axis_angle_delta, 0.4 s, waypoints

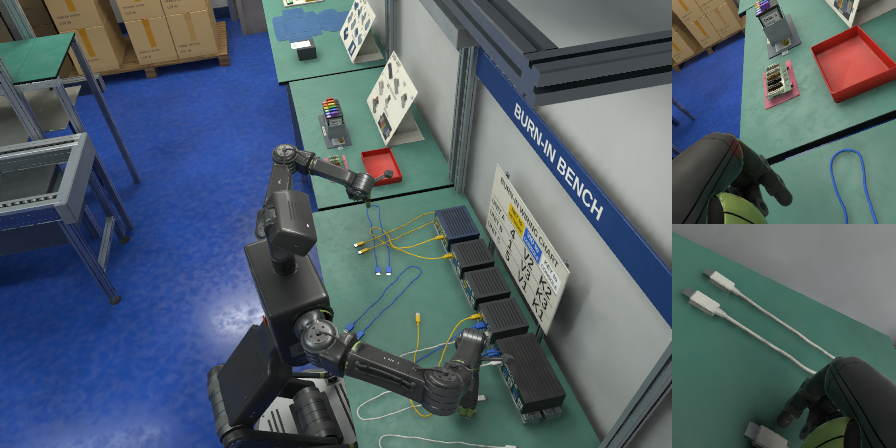R 399 -394 15, 0 -1 -100, -61 -79 1, 14, tips 15 27 124, 15 68 125, 7 43 74, -10 40 66, -22 39 59. L 430 402 172, 17 1 -99, 0 -100 -1, 11, tips 15 -28 125, 15 -66 125, 6 -43 74, -10 -40 66, -21 -39 60. Base. Camera -103 -942 1498, 21 68 -70, 93 -36 -8

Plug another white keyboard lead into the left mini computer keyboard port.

right position: 0.0 0.2 -0.1; rotation: -0.66 -0.69 0.29 1.4; gripper: 0.4; thumb: 0.0 0.8 -0.1; index: 0.0 -0.8 0.0; middle: 0.0 0.0 0.0; ring: 0.0 0.0 0.0; little: 0.0 0.0 -0.1
left position: 0.0 0.0 0.0; gripper: 1.1; thumb: 0.0 0.0 0.0; index: 0.0 0.0 0.0; middle: 0.0 0.0 0.0; ring: 0.0 0.0 -0.1; little: 0.0 0.0 0.0
base: 0.0 0.0 0.0
